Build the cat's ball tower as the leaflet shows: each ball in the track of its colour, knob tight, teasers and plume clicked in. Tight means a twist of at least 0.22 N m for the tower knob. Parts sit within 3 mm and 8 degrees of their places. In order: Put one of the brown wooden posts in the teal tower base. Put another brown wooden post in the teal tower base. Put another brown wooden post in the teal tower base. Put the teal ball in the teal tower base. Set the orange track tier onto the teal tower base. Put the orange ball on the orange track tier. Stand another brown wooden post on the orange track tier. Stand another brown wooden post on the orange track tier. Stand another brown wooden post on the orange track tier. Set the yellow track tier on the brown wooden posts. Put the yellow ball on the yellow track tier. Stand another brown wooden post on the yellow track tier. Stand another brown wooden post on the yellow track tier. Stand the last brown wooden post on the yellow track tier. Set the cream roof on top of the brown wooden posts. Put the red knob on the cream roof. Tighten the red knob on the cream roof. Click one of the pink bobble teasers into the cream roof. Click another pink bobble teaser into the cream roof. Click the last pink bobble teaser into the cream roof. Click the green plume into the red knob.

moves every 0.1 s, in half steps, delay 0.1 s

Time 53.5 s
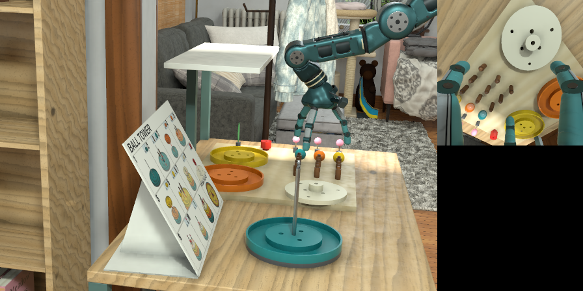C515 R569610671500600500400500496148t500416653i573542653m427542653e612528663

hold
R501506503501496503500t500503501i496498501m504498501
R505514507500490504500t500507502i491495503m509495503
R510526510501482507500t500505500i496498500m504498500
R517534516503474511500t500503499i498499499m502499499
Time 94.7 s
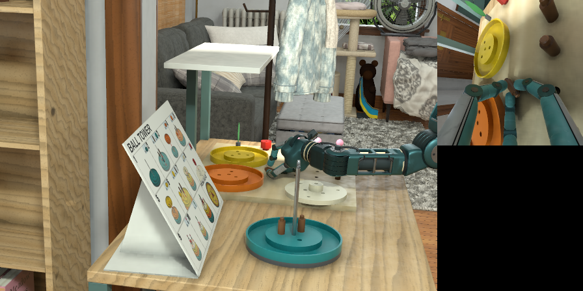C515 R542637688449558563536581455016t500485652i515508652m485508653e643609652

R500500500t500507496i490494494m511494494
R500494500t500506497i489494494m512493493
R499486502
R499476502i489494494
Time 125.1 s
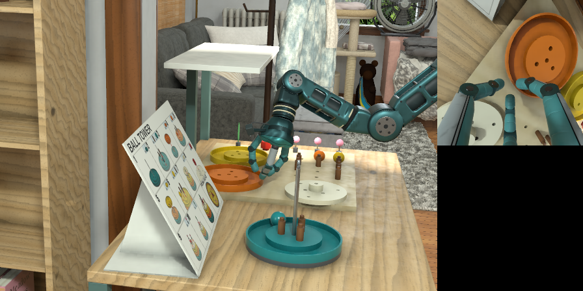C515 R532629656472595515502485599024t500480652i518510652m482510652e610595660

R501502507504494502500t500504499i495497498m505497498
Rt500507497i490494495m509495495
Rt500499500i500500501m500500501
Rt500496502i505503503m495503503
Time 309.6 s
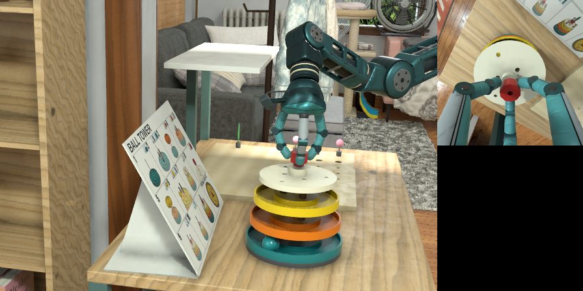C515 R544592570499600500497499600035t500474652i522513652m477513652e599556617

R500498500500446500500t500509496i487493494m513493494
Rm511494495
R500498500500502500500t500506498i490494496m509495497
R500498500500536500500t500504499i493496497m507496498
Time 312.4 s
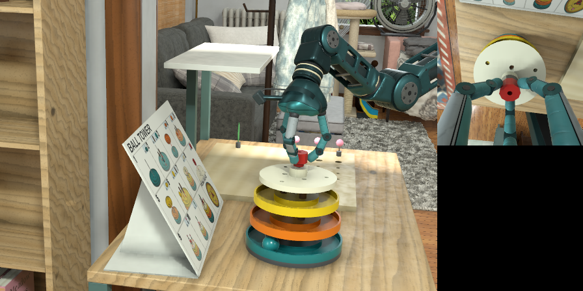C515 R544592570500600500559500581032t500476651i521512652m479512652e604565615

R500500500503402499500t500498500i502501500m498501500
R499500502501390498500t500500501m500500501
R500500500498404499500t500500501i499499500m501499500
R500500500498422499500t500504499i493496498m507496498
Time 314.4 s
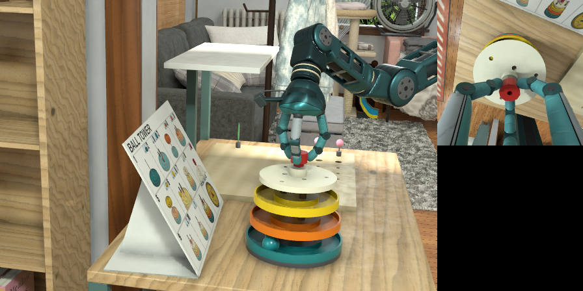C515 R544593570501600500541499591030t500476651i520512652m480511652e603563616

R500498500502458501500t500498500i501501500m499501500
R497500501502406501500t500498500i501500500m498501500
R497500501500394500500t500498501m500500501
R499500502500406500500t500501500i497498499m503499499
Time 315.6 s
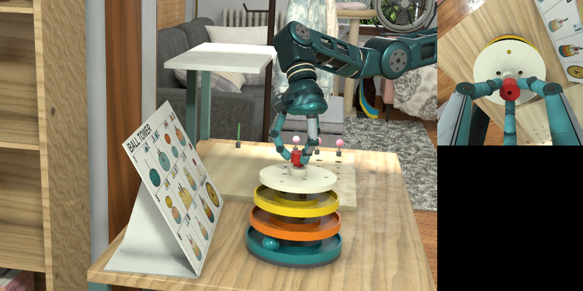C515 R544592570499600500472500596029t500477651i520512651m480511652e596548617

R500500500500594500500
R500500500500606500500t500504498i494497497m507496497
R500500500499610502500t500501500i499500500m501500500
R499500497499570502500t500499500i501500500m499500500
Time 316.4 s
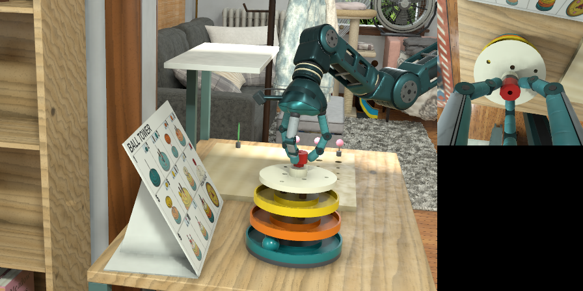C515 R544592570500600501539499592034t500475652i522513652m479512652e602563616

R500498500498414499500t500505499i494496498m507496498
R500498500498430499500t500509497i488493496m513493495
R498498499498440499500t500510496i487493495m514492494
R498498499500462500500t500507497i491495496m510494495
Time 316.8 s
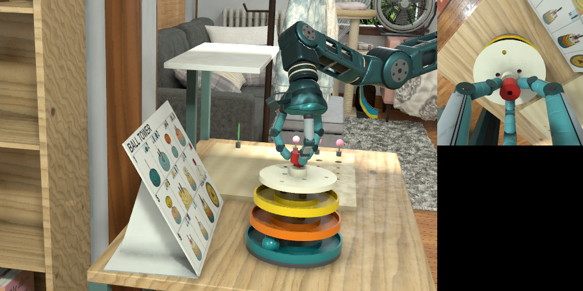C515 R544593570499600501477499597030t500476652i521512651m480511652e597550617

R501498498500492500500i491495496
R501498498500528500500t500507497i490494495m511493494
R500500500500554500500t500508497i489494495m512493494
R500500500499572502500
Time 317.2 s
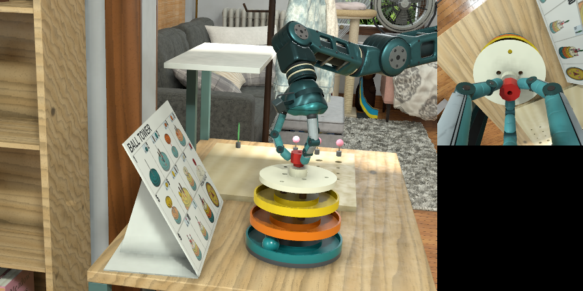C515 R544593570500600501468499595029t500477651i520512651m480511652e596546616

R501498498499588502500
R501498498500602500500t500506498i492495497m509495496
R500500500500608500500t500502499i497498499m503498499
R498498499499596502500t500499500i501500500m499500500
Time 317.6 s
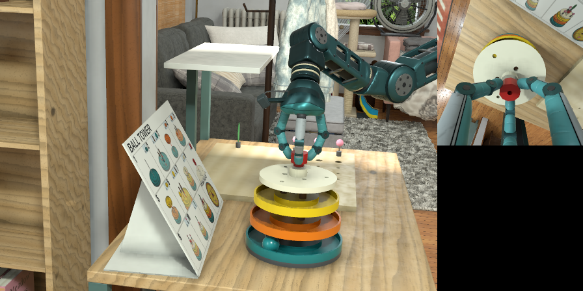C515 R544593570500600501527499596029t500477651i520511651m481511652e601561616

R499498497499524502500t500499500m499501500
R501500498500444500500t500498500i502501500m499501500
R499500502502400501500t500497500m498501500
R497502501500392500500t500501501i501500501m501499501
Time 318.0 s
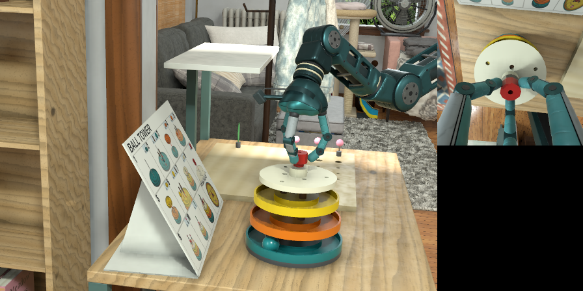C515 R544592570500600500546500589034t500475652i523513652m479512652e603564615

R500500500498408499500t500501500i498499499m503498499
R500498500498424499500t500506498i492496497m509495496
R499500502500434500500t500509496i487493494m514492493
R500498500500452500500i488493495
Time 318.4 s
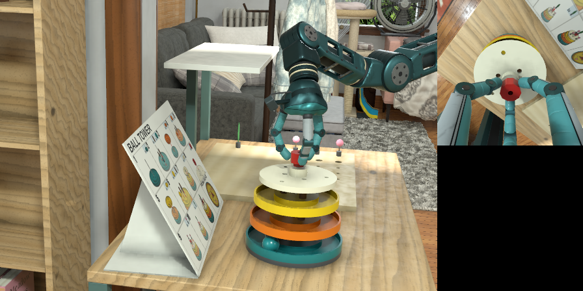C515 R544593570499600500482500598032t500476652i522512652m479512652e597552617

Rt500504499i493496497m508496497
R498498499500514500500
R500498500500546500500i493496497
R501498498500564500500t500506498i492495497m510494496
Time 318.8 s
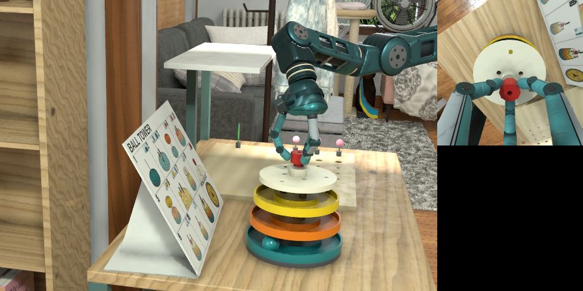C515 R544593570500600500465499594030t500476651i520512651m480511652e596545616

R500500500500580500500t500507497i491495496m510494495
R500500500500596500500
R500498500499608502500t500503499i496498498m505497498
R500498500499608502500t500499500i501500500m499500500
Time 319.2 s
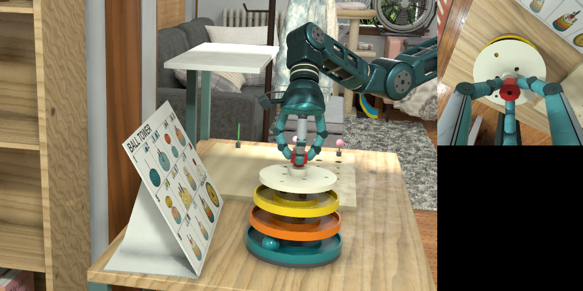C515 R544593570500600501519499598030t500477651i520512651m480511652e601560617

R501498498499556502500t500499500i501501500
R500500500500472500500t500498500i502501500m499501500
R500500500503412499500t500498500i502501500m498501500
R497500501500392500500t500498501i502501501m499500501
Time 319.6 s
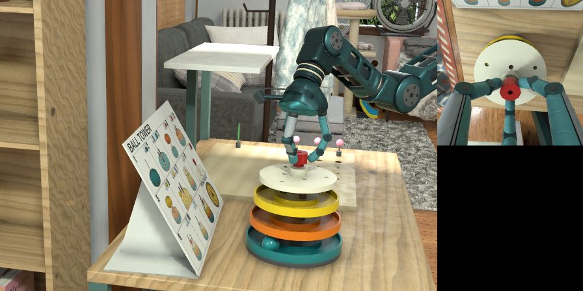C515 R544592570500600500552500585033t500475651i522513652m479512652e604565615

R500500500500402500500i501501501
R500500500498418499500t500503499i495497499m506497498
R500500500498430499500t500508497i489494496m512493495
R500498500498444499500t500511496i486492494m514492493
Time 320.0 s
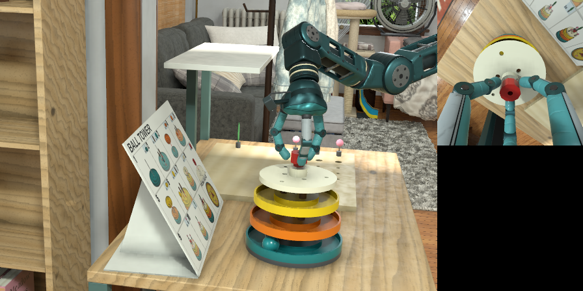C515 R544593570499600501486499599036t500474652i523513652m478513653e598553617

R500498500500468500500t500508497i489494495m512493494
R500498500500498500500t500506498i491495496m510494495
R500498500500534500500i491495496
R500498500500558500500i490494496m511494495
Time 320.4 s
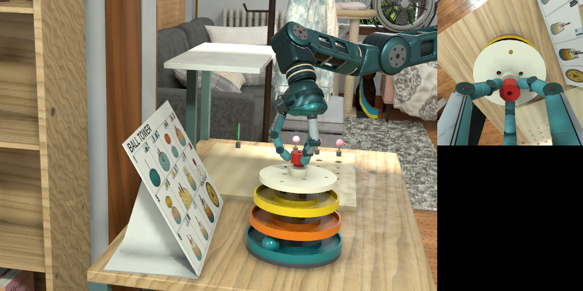C515 R544593570500600500463500593030t500477651i520512651m480511652e596544616

R500498500500574500500t500507497i490494495
R500498500500590500500m512493494
R501498498499602502500t500505498i493496497m508496497
R501498498499608502500t500501500i498499500m502499500
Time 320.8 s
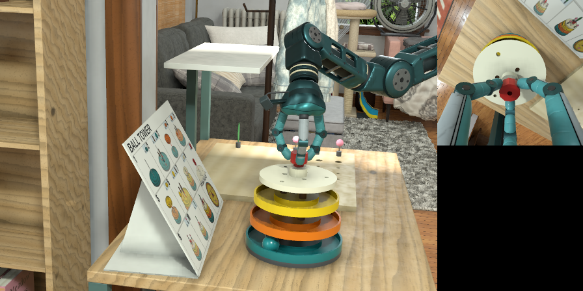C515 R544593570500600500512500599029t500477651i520512651m480511652e600559617

R501498498499584502500t500499500i501500500m499500500
R500498500500508500500t500498500i501501500m499501500
R500500500503432499500t500498499i502501499m499501499
R499500502503396499500t500498500
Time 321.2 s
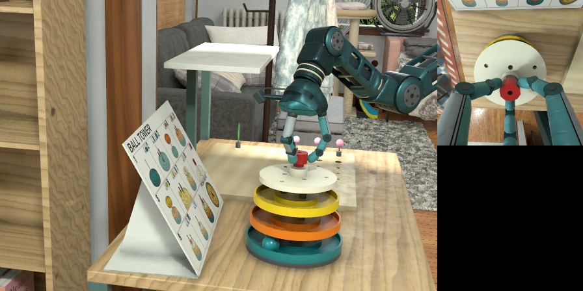C515 R544592570499600500557501582033t500475651i522513652m479512652e604565615

R499502502500396500500t500501502i498499501m501499501
R500500500498412499500t500501502m499501501
R500500500498426499500t500503501
R500498500501436498500t500501499i498499499m504498498
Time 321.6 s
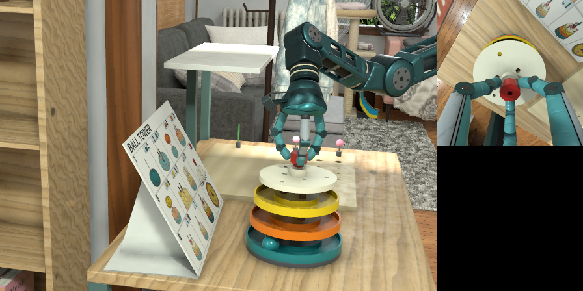C515 R544593570499600501492499600034t500475653i522513652m478513653e598555617

R500500500501456498500t500505497i493496496m509495496
Rt500507497i491495495m511494495
Rt500506498i494496497m508495497
R502498501
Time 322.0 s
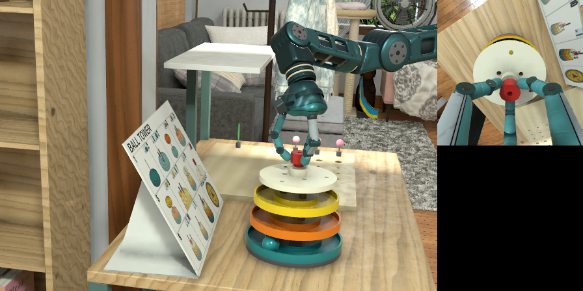C515 R544593570500600501461499592030t500476652i520511651m480512652e595541616

R502498501500500500500m508495497
hold
hold
R500498500500522500500
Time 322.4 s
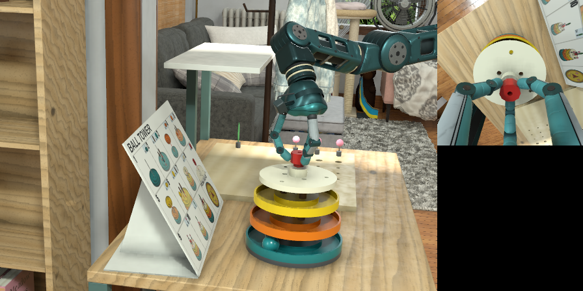C515 R544593570500600501461499592030t500476652i520511651m480512652e595542616

R500498500499548502500
R502498501499566502500
R502498501500580500500i494496497m509495496
R500500500500596500500i494496497m508495496
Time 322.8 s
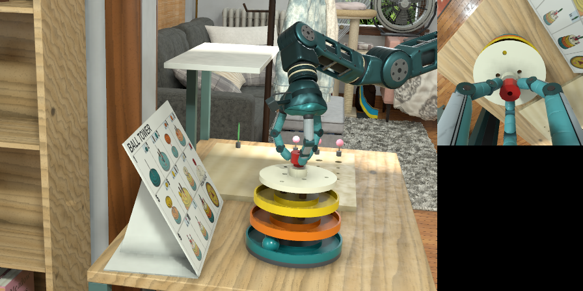C515 R544593570499600500488500599030t500476652i520511651m480512652e598553617

R502498501499606502500t500503499i497498499m504497499
R502498501499610502500t500499500i501500500m500500501
R501498498500556500500t500499500m499501500
R501500498500472500500t500498500i502501500m499501500
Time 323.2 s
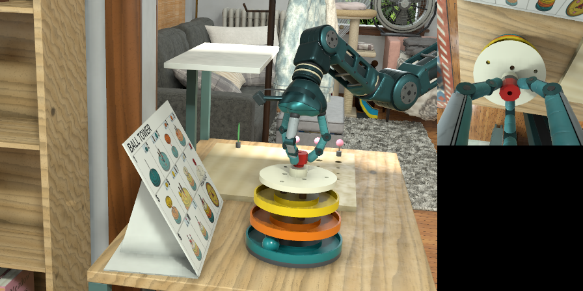C515 R544593570500600500556500583031t500476652i520512652m479512652e604565615

R502500501502410501500t500498500m498501499
R499500502500390500500t500499500i501501500m500500501
R499500502500400500500t500501500i499500500m501499500
R500500500499420497500t500505498i494497498m507496497
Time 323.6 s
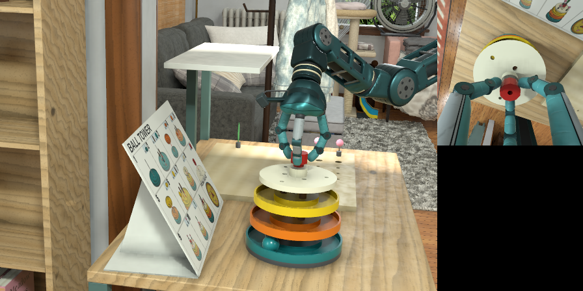C515 R544593570499600501517499599035t500473652i522513652m478513652e601560616

R500500500499432497500t500502501i499499501m502499500
R500498500498442499500t500501500i499500500m502499499
R500498500500466500500t500504499i495497498m507496497
R500500500500496500500t500508496i490494495m512493494
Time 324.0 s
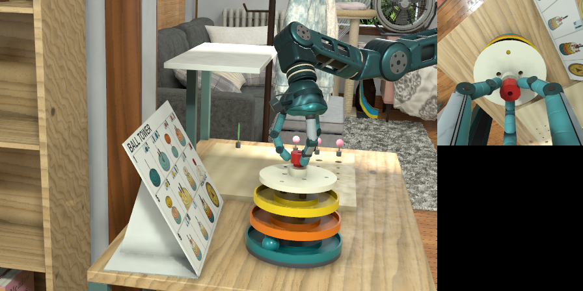C515 R544593570500600500466500594033t500475653i521512652m479512652e596545616

R500498500500530500500t500506497i492496496m510494496
R499498502499556502500i493496497
R500498500499574502500
R500498500500590500500
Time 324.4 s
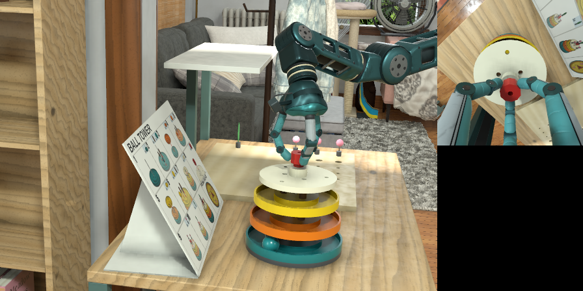C515 R544593570500600500481500598030t500476651i520512651m480511652e597551617

R500498500500602500500t500504498i495497498m507496497
R500498500500610500500t500501499i498499499m502499499
R500498500499592502500t500499500i501500500m499500500
R500498500499514502500t500499500i501501500m499501500
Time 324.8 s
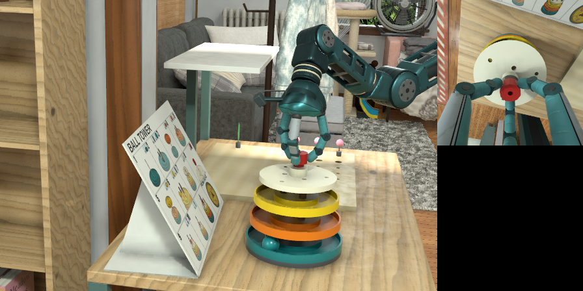C515 R544593570500600501548499588031t500476651i520512651m480512652e603564615

R502500501502436501500t500498500i502501500m499501500
R499500502503396499500t500498500m498501500
R499500502501394498500t500501501i499499501m499500500
R500500500498408499500t500502501i497499501
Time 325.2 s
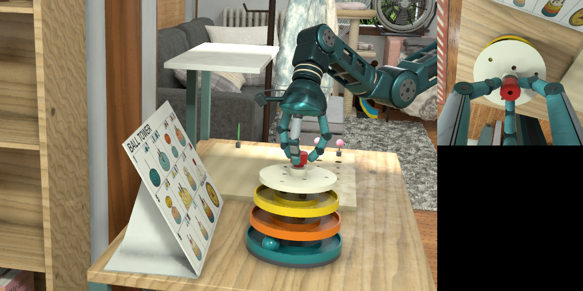C515 R544593570499600501527499596035t500474651i522513652m478513652e602561616

R501500498498426499500t500503501
R500500500498436499500t500501499i497499499m504498499
R502498501498452499500t500505498i493496497m509495497
Rt500509496i488493494m514492494
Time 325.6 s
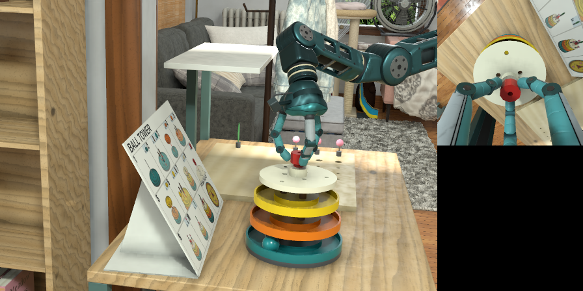C515 R544593570499600500471499596033t500475652i521512653m478513652e596548616

R500498500500514500500
R500498500500546500500i488493494
R500498500500566500500
R500498500500582500500
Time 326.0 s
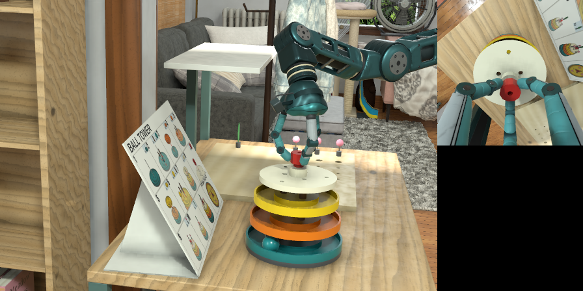C515 R544593570500600500475500597029t500477651i520511652m480512652e597550617

R500498500500598500500
R500498500499608502500t500503499i495497498m506497498
R500498500499610502500t500499500i500500501m500500501
R500498500500556500500i501501500m499500500
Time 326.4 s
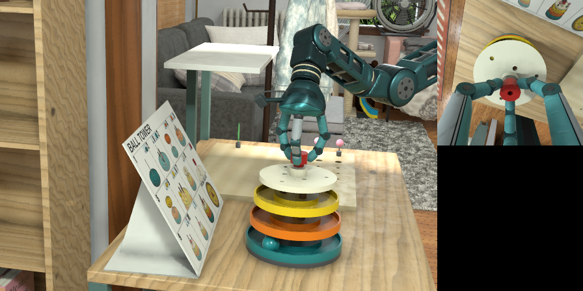C515 R544593570500600500539500592030t500477651i520511652m480512652e603563616

R500500500500472500500t500498500i501501500m499501500
R499500502502410501500t500498500i501501499m498501499
R499500502502390501500t500499501i499500500m499500500
R500500500501400498500i498499500m501499500
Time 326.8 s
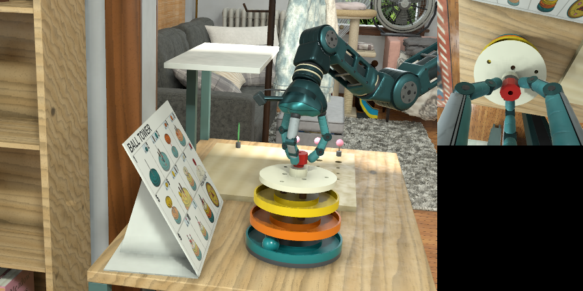C515 R544593570499600501537500593034t500474652i522513653m478513652e602563616

R501500498499418497500t500503499i494497498m506497498
R500500500498432499500t500508497i490494496m511494496
R500498500498442499500t500511495i486492493m515492493
R500498500500466500500t500509497m514492494
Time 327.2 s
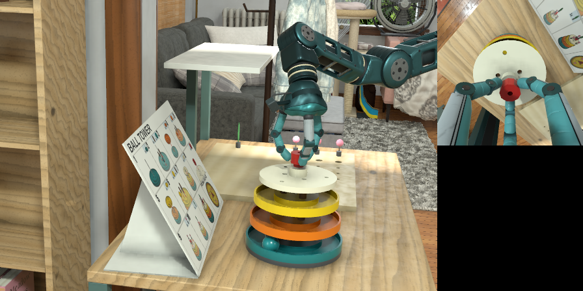C515 R544593570499600501476499597031t500476652i520511652m479512652e597550617

R500498500500494500500
R500498500500530500500
R500498500500558500500
R500498500499574502500
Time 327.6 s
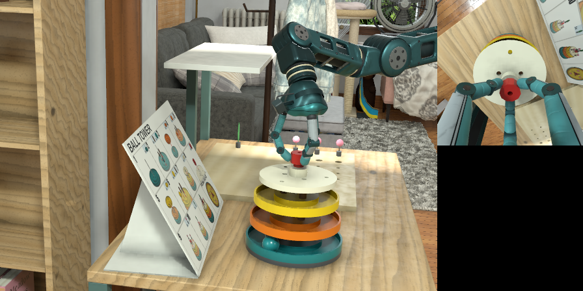C515 R544593570500600501469499595029t500477652i519511652m480512652e596547616

R500498500499588502500
R500498500500602500500t500506498i491495496m509495496
R500498500500610500500t500502499i497498499m503498499
R500498500499592502500t500499500i501500500m499500500
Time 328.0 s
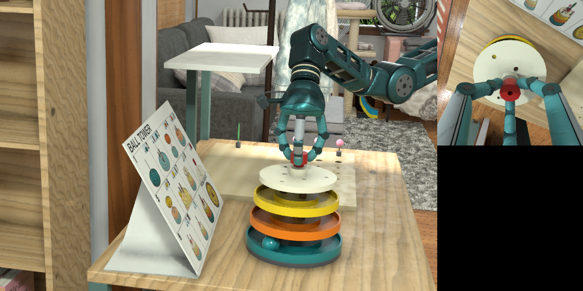C515 R544593570500600501529499596029t500477652i519511652m480512652e602562616

R500498500499516502500t500499500i501501500m499501500
R500500500500438500500t500498500i501501500m499501500
R499500502501396498500t500497500i501501500m498501500
R499502502500392500500t500502501i499500500m499500500
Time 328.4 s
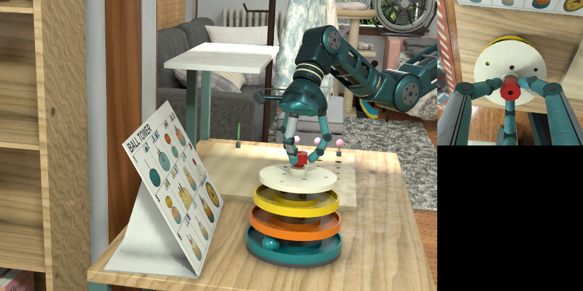C515 R544593570499600500546500589034t500475652i522513652m478513652e603564616

R501500498500408500500t500503500i496498499m504498499
R503500499498426499500t500507498i491495497m509495497
R502498501501436498500t500509496i487493494m513492494
R499498502500454500500t500507497i489494495m511494495
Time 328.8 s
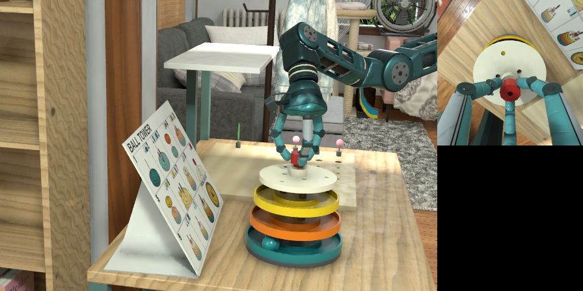C515 R544593570499600501481499598031t500476652i520512652m479512652e597552617

hold
R500498500498514499500i489494495
R500498500500546500500t500507497i488493494m511494495
R500498500500566500500m512493495
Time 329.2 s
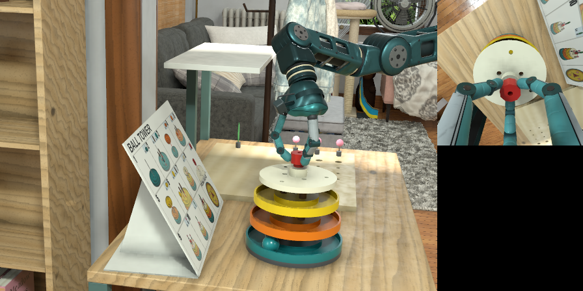C515 R544593570500600500465499594030t500477652i520511652m479512652e596545616

R500498500499580502500t500508497
R500498500499596502500
R500498500500608500500t500504499i494497498m506497498
R500498500500610500500t500499500i500500501m499500500
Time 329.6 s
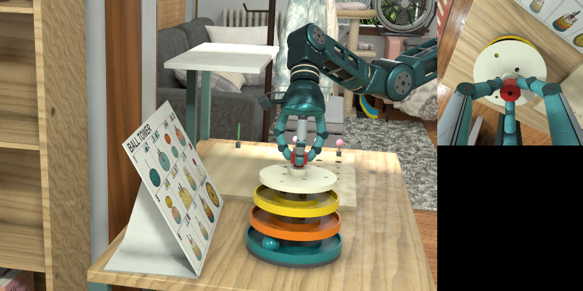C515 R544593570500600501520500598029t500477652i520511652m480512652e601560617

R500498500499556502500i501501500
R502500501499472502500t500498500i501501500m499501500
R501500503500410500500t500498500i501501499m498501500
R499500502501390498500m499500500
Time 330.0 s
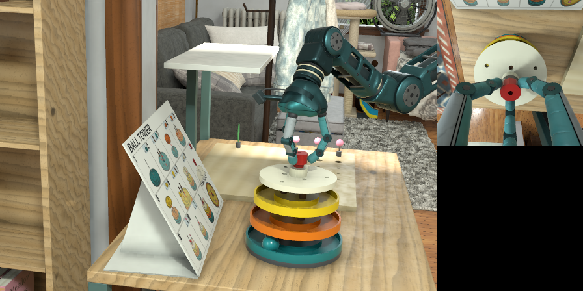C515 R544593570499600500553500585033t500475652i522512652m478513652e604565615

R498500499501400498500t500501500i498499500m501499500
R501500498500418500500t500505499i493496498m507496498
R502498501498432499500t500510497i488493495m512493495
R500498500498442499500t500510496i487493494m514492494
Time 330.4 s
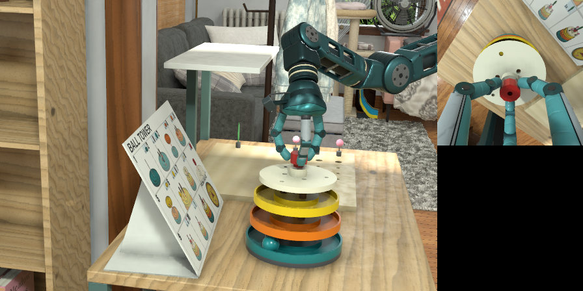C515 R544593570499600501487499599032t500475652i520512652m478513652e598553617

R500498500500464500500t500507497i489494495m510494495
hold
Rm510494495
Rm511494495
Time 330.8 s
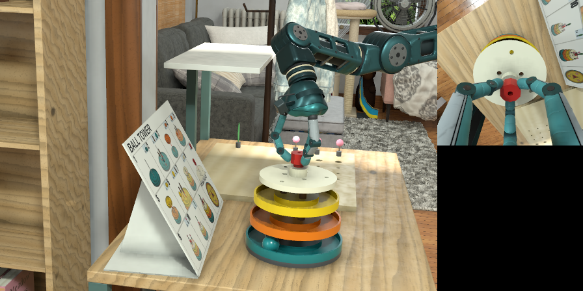C515 R544593570499600500460499592030t500477651i520511652m480512652e595543616

Rt500507497i489494495
hold
Ri488493495m512494495
R500496500t500508497
hold
Ri488493494m512493494
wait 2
R500496500500516500500
R500496500500542500500
R500496500498562499500
